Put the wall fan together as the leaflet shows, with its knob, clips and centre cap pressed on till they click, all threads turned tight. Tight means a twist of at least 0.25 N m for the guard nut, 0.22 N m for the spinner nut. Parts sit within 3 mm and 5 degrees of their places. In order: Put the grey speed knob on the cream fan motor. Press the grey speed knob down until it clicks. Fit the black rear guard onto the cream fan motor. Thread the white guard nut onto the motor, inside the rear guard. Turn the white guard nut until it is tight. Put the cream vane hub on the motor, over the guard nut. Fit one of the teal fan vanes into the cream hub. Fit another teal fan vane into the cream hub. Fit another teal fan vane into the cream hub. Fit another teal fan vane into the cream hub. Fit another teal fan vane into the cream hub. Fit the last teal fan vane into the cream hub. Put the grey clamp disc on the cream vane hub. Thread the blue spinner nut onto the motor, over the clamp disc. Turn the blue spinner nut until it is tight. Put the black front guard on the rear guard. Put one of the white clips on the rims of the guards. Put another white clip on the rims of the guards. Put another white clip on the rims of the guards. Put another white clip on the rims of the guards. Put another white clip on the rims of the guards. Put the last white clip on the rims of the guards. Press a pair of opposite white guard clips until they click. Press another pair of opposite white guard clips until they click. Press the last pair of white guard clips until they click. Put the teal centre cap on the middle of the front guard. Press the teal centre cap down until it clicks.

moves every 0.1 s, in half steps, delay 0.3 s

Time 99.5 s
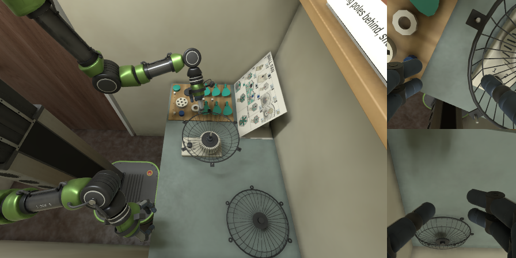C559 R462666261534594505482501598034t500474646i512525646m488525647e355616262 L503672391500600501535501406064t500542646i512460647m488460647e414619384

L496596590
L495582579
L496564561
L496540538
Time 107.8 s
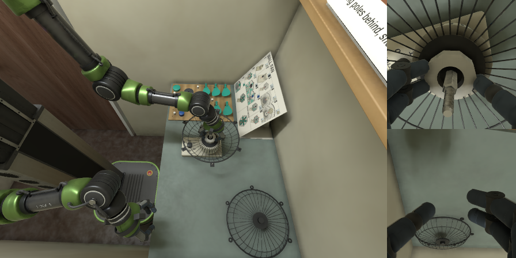C559 R462666261534594505482501598034t500474646i512525646m488525647e355616262 L520683350497600503593504462044t500531645i512469646m488470646e421617372

L494498499499612502500
L496498500498630499500
L496498500498638499500
L496498500498640499500
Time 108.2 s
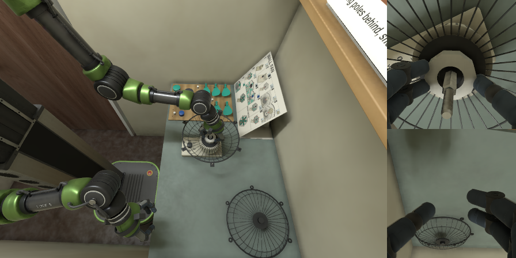C559 R462666261534594505482501598034t500474646i512525646m488525647e355616262 L520683350497600504578505438044t500531644i512469646m488470646e424616373

L495498502497642501500
L496498503499642502500
L497498501499642502500
L497498501499640502500
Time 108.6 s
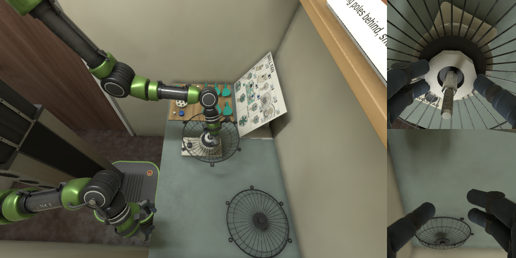C559 R462666261534594505482501598034t500474646i512525646m488525647e355615262 L519683350500600505515505401044t500531644i512469647m488470646e433612374

L497498501499640502500
L499498502499640502500
L499498502501642503500
L499498502501642503500
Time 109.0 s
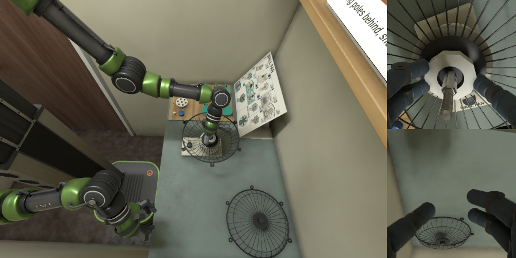C559 R462666261534594505482501598034t500474646i512525646m488525647e355615262 L519684350504600503441505420044t500531644i512469646m488470646e446605372

L500498500502642501500
L500498500500640500500
L500498500500640500500
L500498500502642501500
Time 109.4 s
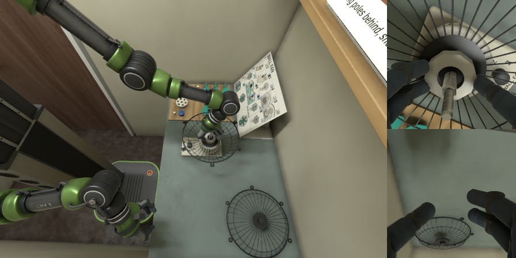C559 R462666261534594505482501598034t500474646i512525646m488525647e355616262 L519684351504600500401504484044t500531644i512469646m488470646e455597367

L501498498503642499500
L501498498503642499500
L499498497501642498500
L499498497501642498500
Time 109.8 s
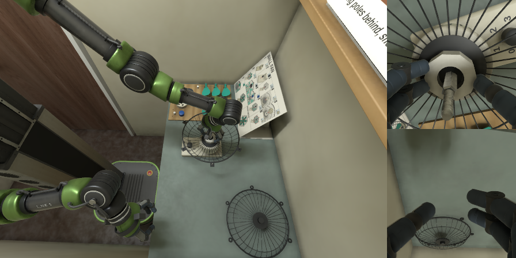C559 R462666261534594505482501598034t500474646i512525646m488525647e355615262 L520684351503600496418504558044t500531644i512469647m488470646e453598362

L499498497501644498500
L500498496501644498500
L497498496501644498500
L497498496499642497500
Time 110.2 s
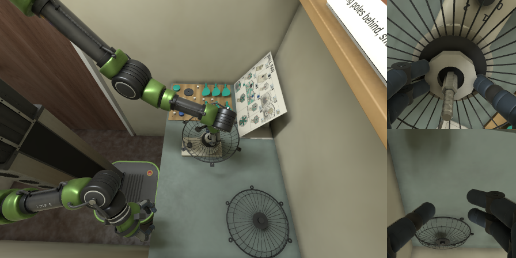C559 R462666261534594505482501598034t500474646i512525646m488525647e355615262 L520684351499600495482505598044t500531644i512469647m488470646e443606361

L497498496499642497500
L497498496497642496500
L496498495497640496500
L496498498497628496500
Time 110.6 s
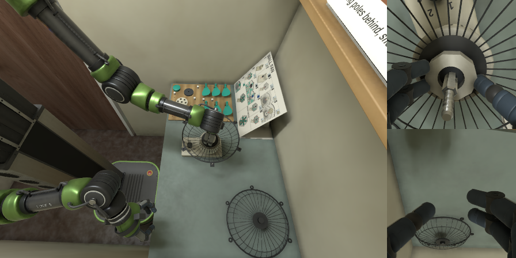C559 R462666261534594506482501598034t500474646i512525646m488525647e355615262 L520684350495600497557506582044t500531644i512470647m488471646e431613365

L496498498498608495500
L498498499497574496500
L498498499497540496500
hold
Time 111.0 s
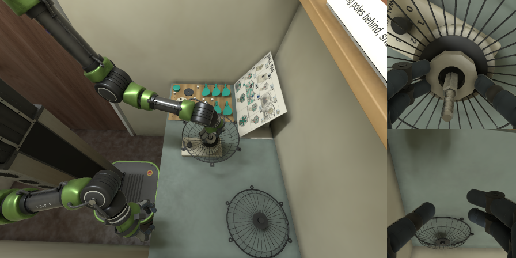C559 R462666261534594506482501598034t500474646i512525646m488525647e355615262 L520684350493600501597506522044t500532644i512470647m488471646e423616369

hold
hold
hold
L498498499498498499500t500489498i500509498m500508498
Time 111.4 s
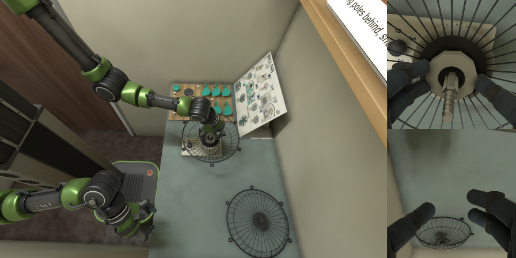C559 R462666261534594506482501598034t500474646i512525646m488525647e355616262 L520684350495600502600505498044t500532644i512470647m488471646e422617370

L498498499498492499500t500501500i500501500m500501500
L499496502499474497500t500502500i500499500m500499500
L498496504499450497500t500502500i500498500m500498500
L498498504499418497500t500503500i500496500m500496500
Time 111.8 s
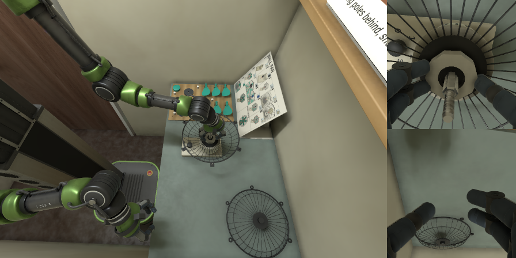C559 R462666261534594505482501598034t500474646i512525646m488525647e355616262 L520684350496600501600504499046t500533645i512469647m488470647e421617370

L498498504501390498500t500506500i500493500m500492500
L499498502501372498500t500506501
L499498502503362499500t500505501
L499498502503360499500t500501501
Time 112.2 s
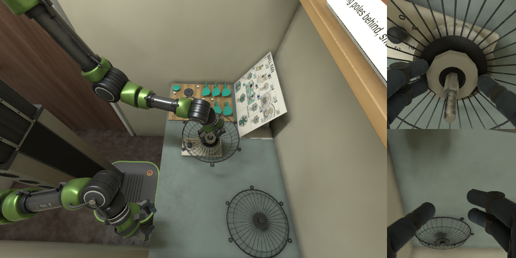C559 R462666261534594505482501598034t500474646i512525646m488525647e355616262 L520684350496600498593504535055t500538645i512465647m488466647e423616369

L499496502503358499500t500499500
L499496502503360499500
L499496502503360499500
L497496501502360501500
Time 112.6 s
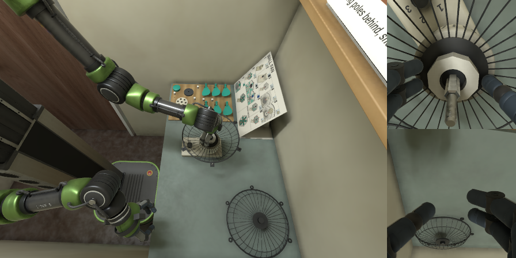C559 R462666261534594505482501598034t500474646i512525646m488525647e355616262 L520684350498600496543504590062t500541646i512462647m488462647e432612364

L496496503502360501500
L496496503501360503500
L496496503501360503500
L497496501501360503500
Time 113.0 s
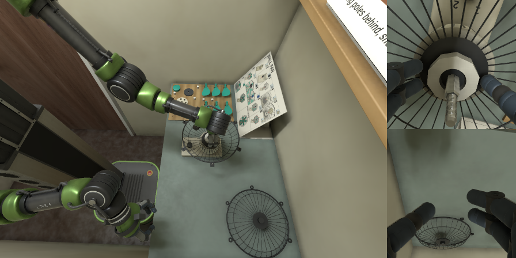C559 R462666261534594505482501598034t500474646i512525646m488525647e355616262 L520684350502600497468504595062t500541645i512462647m488461647e445604361

L496496503499358502500
L496496500499358502500
L495498502499358502500
L497498501499360502500
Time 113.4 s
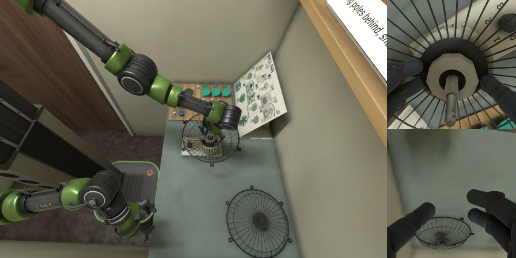C559 R462666261534594506482501598034t500474646i512525646m488525647e355615262 L520684350503600499411503545062t500541645i512462647m488461647e456595362

L497498501497360501500
L497498501497360501500
L497498501497360501500
L496498498498360499500
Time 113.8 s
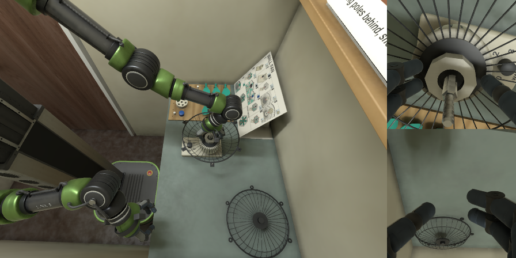C559 R462666261534594506482501598034t500474646i512525646m488525647e355615262 L520684350503600502405503469062t500541645i512462647m488461647e455597367

L496498498498358499500
L496498498498358499500
L497498501498358499500
L497498501499360497500
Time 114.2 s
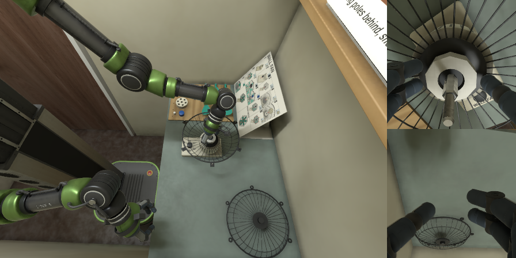C559 R462666261534594506482501598034t500474646i512525646m488525647e355615262 L520684350501600504454504411062t500541645i512462647m488461647e444606372

L498498499499360497500
L498498499499360497500
L500496500499362497500
L501496498500374496500
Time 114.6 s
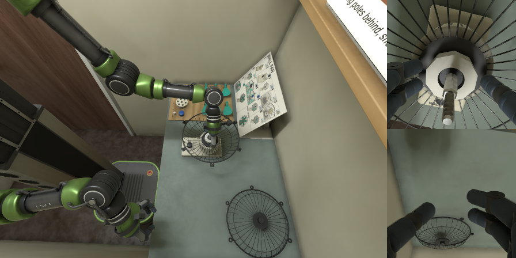C559 R462666261534594506482501598034t500474646i512525646m488525647e355616262 L520684350498600504530504405062t500541645i512462647m488461647e431614374

L501496498500394496500
L501498498500428496500
hold
L500500500499484497500
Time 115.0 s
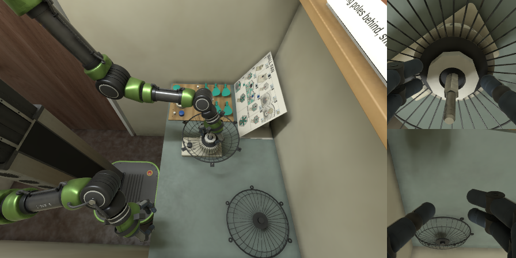C559 R462666261534594505482501598034t500474646i512525646m488525647e355616262 L520684350496600502585504448062t500541645i512462647m488461647e422617373

hold
hold
L497498501
Lt500495500i500505500m500505500
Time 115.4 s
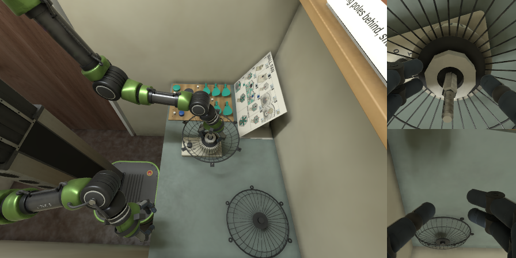C559 R462666261534594505482501598034t500474646i512525646m488525647e355616262 L520684350497600501593503463062t500541645i512462647m488461647e421617372

hold
Lt500495500i500505500m500505500
Lt500495500i500505500m500505500
Lt500495500i500505500m500505500
Lt500495500i500501500m500505500
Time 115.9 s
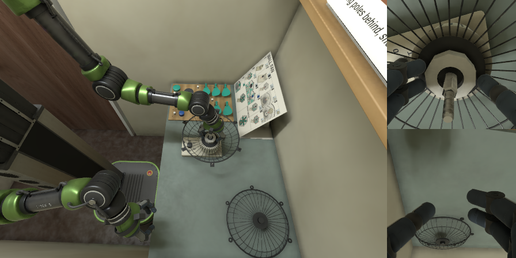C559 R462666261534594505482501598034t500474646i512525646m488525647e355616262 L520684350498600501593503463053t500536645i512466647m488466647e421617372

Lt500497499i500503499m500503499
Lt500488497i500510498m500509498
Lt500480494i500516496m500515496
Lt500478494i500518496m500517496
L498498499500512500500t500478494i500518496m500517496
L497498501500534500500
L496498500500566500500
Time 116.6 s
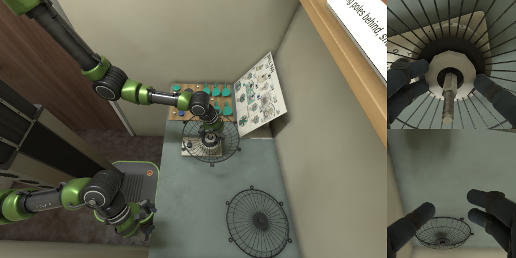C559 R462666261534594505482501598034t500474646i512525646m488525647e355616262 L520684350497600501593503463045t500532645i512469646m488469646e421617372

L496498500500598500500
L496498500500622500500
L496498500498634499500
L496498500498640499500
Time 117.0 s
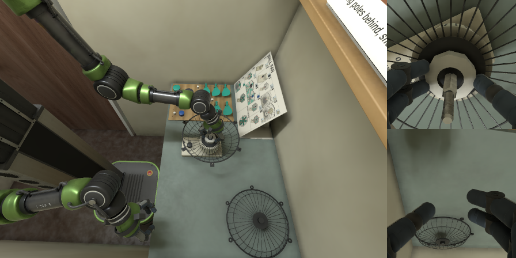C559 R462666261534594506482501598034t500474646i512525646m488525647e355616262 L520684350497600502578503438045t500532645i512469646m488470646e423617373

L496498500497642501500
L496498500497642501500
L497498501499642502500
L497498501499642502500
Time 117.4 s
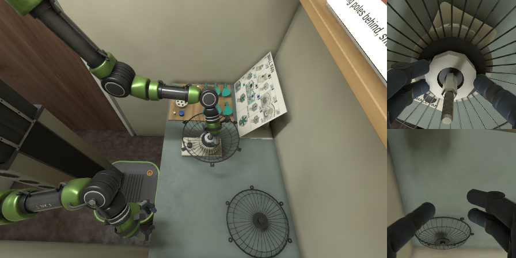C559 R462666261534594506482501598034t500474646i512525646m488525647e355615262 L520684350500600504515504401045t500532645i512469646m488470646e432613374

L497498501499642502500
L497498501499642502500
L497498501501642503500
L497498501501642503500
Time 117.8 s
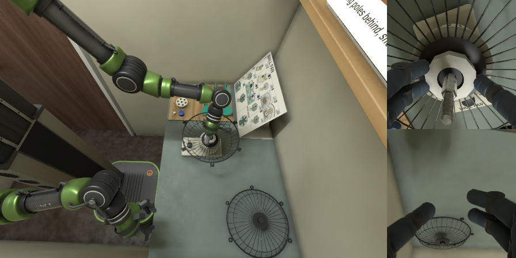C559 R462666261534594505482501598034t500474646i512525646m488525647e355616262 L520684350503600503441504419045t500532645i512469646m488470646e445605372

L497498501501642503500
L497498501502642501500
L497498501502642501500
L498498499502642501500
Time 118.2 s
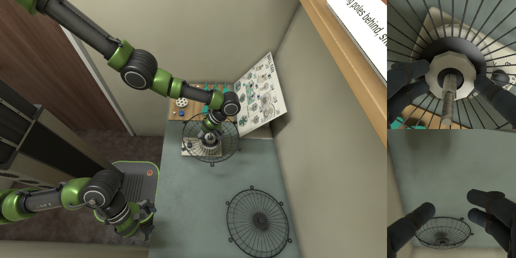C559 R462666261534594505482501598034t500474646i512525646m488525647e355616262 L520684350504600500401504484045t500532645i512469646m488470646e456596367

L498498499502644501500
L498498499503644499500
L498498499503644499500
L498498499504642497500
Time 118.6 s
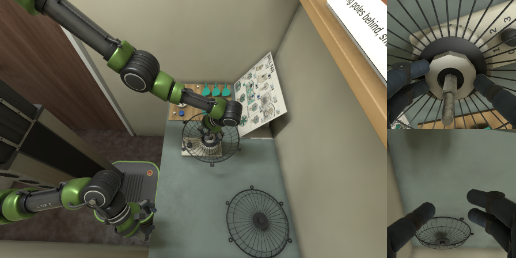C559 R462666261534594505482501598034t500474646i512525646m488525647e355616262 L520684351502600497418504558045t500532645i512469646m488470646e455596362

L498498499504642497500
L498498499504642497500
L498498499501642498500
L498498499501644498500
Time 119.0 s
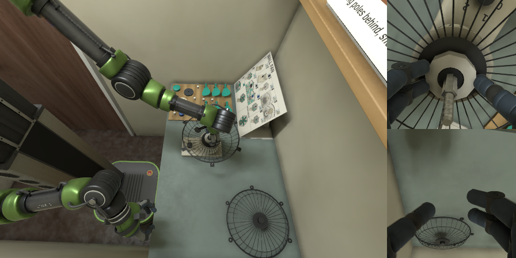C559 R462666261534594505482501598034t500474646i512525646m488525647e355615262 L520684351500600496483504598045t500532645i512469646m488470646e444605361

L496498498501644498500
L496498498500644496500
L496498498500642496500
L496498498500634496500
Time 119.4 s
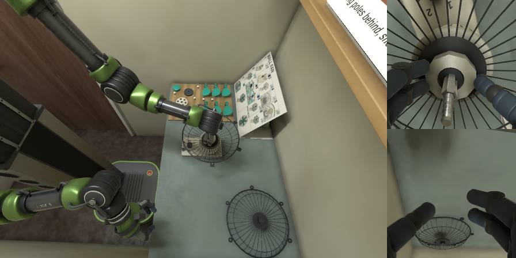C559 R462666261534594505482501598034t500474646i512525646m488525647e355616262 L520684350497600497557504582045t500532645i512469646m488470646e431613365

L498498499500620496500
L498498499499592497500
L498498499499556497500
hold
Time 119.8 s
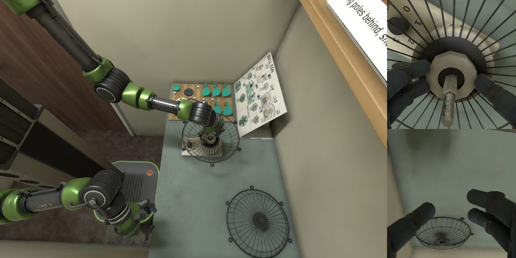C559 R462666261534594505482501598034t500474646i512525646m488525647e355615262 L520685350496600500598504521045t500532645i512470646m488470646e422617369

hold
hold
hold
L498498499498498499500t500483496i500513497m500512497
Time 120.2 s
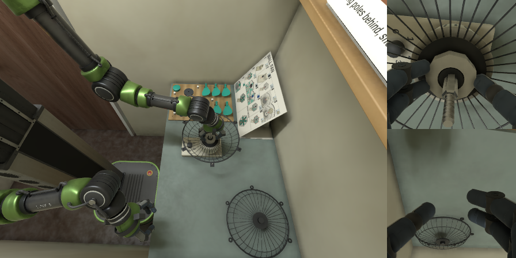C559 R462666261534594505482501598034t500474646i512525646m488525647e355616262 L520685350497600501600503497045t500532645i512470646m488470646e421617371

L498498499500492500500t500494499i500504499m500504499
L497498501500474500500t500501500i500499500m500499500
L497498501500450500500t500502500i500498500m500498500
L497498501500416500500t500503500i500497500m500497500
L497498501500390500500t500504500i500496500m500496500
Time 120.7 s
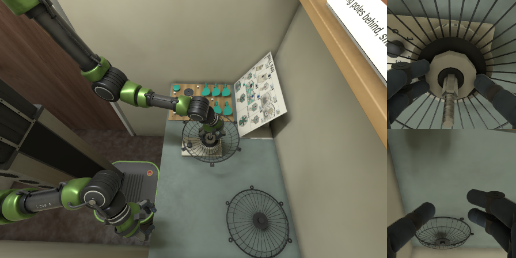C559 R462666261534594505482501598034t500474646i512525646m488525647e355616262 L520685350497600500600503499047t500533645i512469647m488469646e421617371

L499498502501370498500t500506500i500493500m500494500
L501498503501362498500i500495500m500495500
L501498503503360499500t500502500m500496500
L499496502503360499500
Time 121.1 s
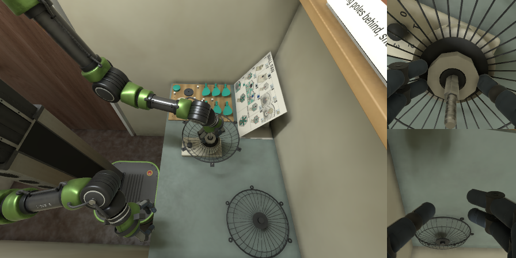C559 R462666261534594505482501598034t500474646i512525646m488525647e355616262 L519685350496600498590504543055t500537645i512465647m488466646e425616368

L499496502503360499500
L497496501502358501500
L497496501502358501500
L497496501501360503500
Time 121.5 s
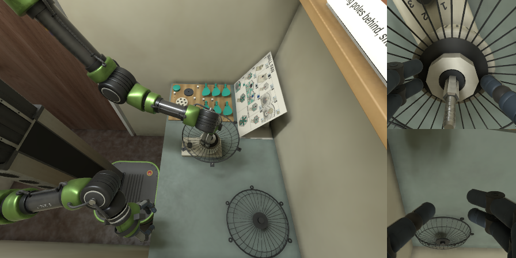C559 R462666261534594505482501598034t500474646i512525646m488525647e355616262 L520685350499600496535504594062t500540645i512461647m488461646e436610363

L496496503501360503500
L496496503501360503500
L496496503501360503500
L496496503499360502500
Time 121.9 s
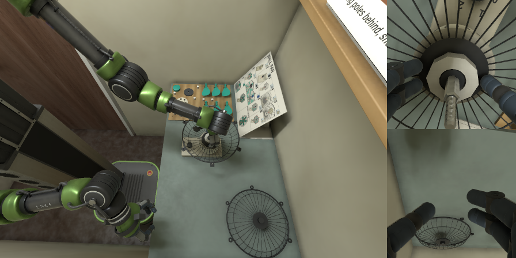C559 R462666261534594505482501598034t500474646i512525646m488525647e355616262 L520685350502600497458504591062t500540645i512461646m488461646e449601360

L496496500499360502500
L496498500499358502500
L497496501499358502500
L497498501497358501500
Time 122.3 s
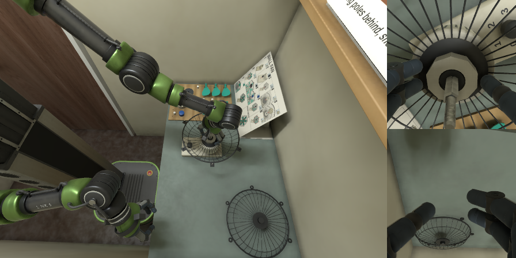C559 R462666261534594506482501598034t500474646i512525646m488525647e355615262 L520685350503600499407504536062t500540645i512461646m488461646e457595363

L497498501497360501500
L496498500497360501500
L496498500498360499500
L496498500498358499500
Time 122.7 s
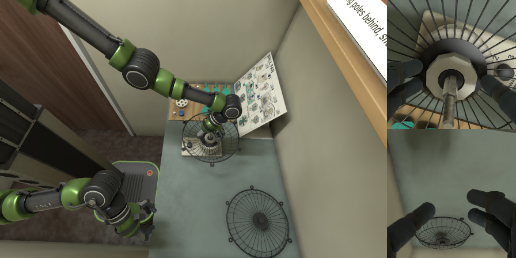C559 R462666261534594506482501598034t500474646i512525646m488525647e355615262 L520685350503600502409503460062t500540645i512461646m488461646e453599369

L498498499498358499500
L498498499498360499500
L498498499498360499500
L498498499499360497500
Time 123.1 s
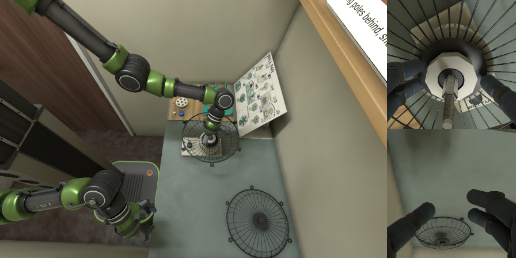C559 R462666261534594506482501598034t500474646i512525646m488525647e355615262 L520685350501600504463504407062t500540645i512461646m488461646e440608373

L498498499499360497500
L500498500499362497500
L501498498500374496500
L501496498500392496500
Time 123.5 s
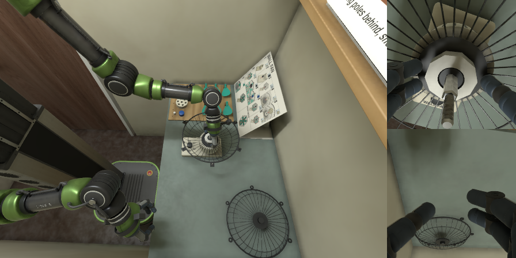C559 R462666261534594505482501598034t500474646i512525646m488525647e355616262 L520685350497600504539504408062t500540645i512461646m488461646e428615374

L501496498500428496500
hold
hold
hold
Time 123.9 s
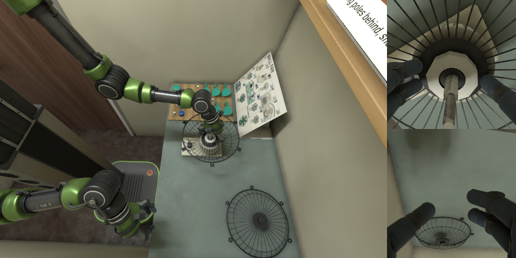C559 R462666261534594505482501598034t500474646i512525646m488525647e355616262 L520685350496600502588504453062t500540645i512461646m488461646e422617372

hold
L497500501
Lt500495500i500505500m500505500
hold
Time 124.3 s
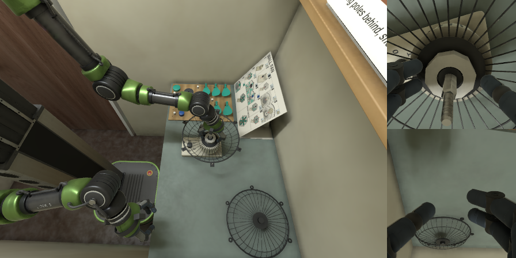C559 R462666261534594505482501598034t500474646i512525646m488525647e355616262 L520684350497600501593503463062t500540645i512461646m488461646e421617372

Lt500495500i500505500m500505500
Lt500495500i500505500m500505500
Lt500495500i500505500m500505500
Lt500496500i500505500m500500501
Li500503500m500502500
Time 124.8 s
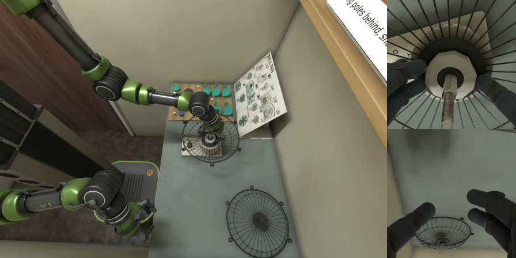C559 R462666261534594505482501598034t500474646i512525646m488525647e355616262 L520685350497600501593503462052t500535645i512466647m488466646e421617372

Lt500489498i500509498m500509498
Lt500481495i500515496m500516496
Lt500479494i500517496m500517496
L498498499498512499500t500478494i500518496m500518496
L497498501500534500500
L496498500500564500500
L496498500500596500500
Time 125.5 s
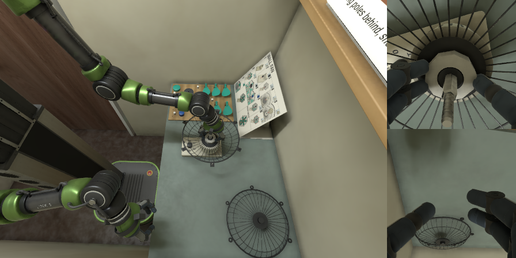C559 R462666261534594506482501598034t500474646i512525646m488525647e355616262 L520685350497600501593503462045t500531645i512469646m488469646e421617372

L496498500500622500500
L497498501498636499500
L497498501497642501500
L497498501497642501500
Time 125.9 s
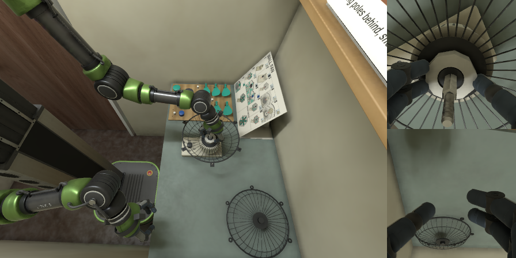C559 R462666261534594506482501598034t500474646i512525646m488525647e355616262 L520685350498600503573504432045t500531645i512469646m488469646e424616373

L498498499497642501500
L498498499497642501500
L497498501499642502500
L497498501499642502500
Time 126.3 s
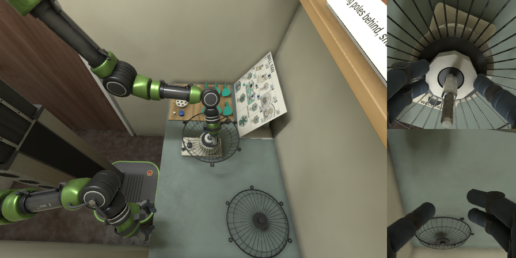C559 R462666261534594506482501598034t500474646i512525646m488525647e355616262 L520685350500600504506504400045t500531645i512469647m488469646e436611374

L497498501499642502500
L498498499501642503500
L498498499501642503500
L498498499501642503500
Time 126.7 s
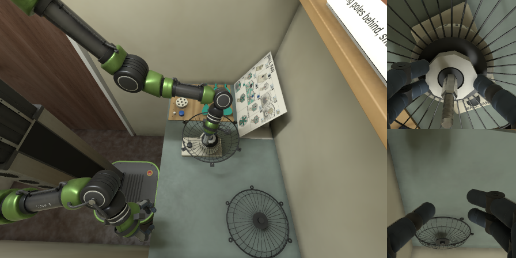C559 R462666261534594505482501598034t500474646i512525646m488525647e355616262 L520685350503600502434504425045t500531645i512469647m488469646e449603371

L498498499501644503500
L498498499502644501500
L498498499502644501500
L498498499502642501500
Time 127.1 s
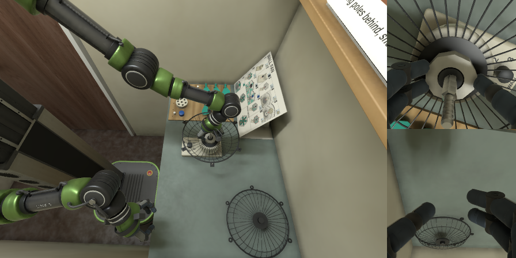C559 R462666261534594505482501598034t500474646i512525646m488525647e355616262 L520685350504600500400503493045t500531645i512469647m488469646e457594365

L498498499502642501500
L498498499503642499500
L496498498503644499500
L496498498503644499500
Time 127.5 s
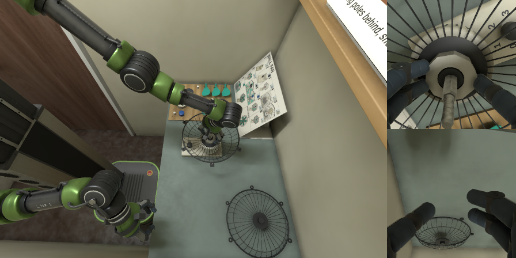C559 R462666261534594505482501598034t500474646i512525646m488525647e355616262 L520685351502600497424504565045t500531645i512469647m488469646e453597361

L496498498501644498500
L496498498501642498500
L496498498502642496500
L496500498502642496500
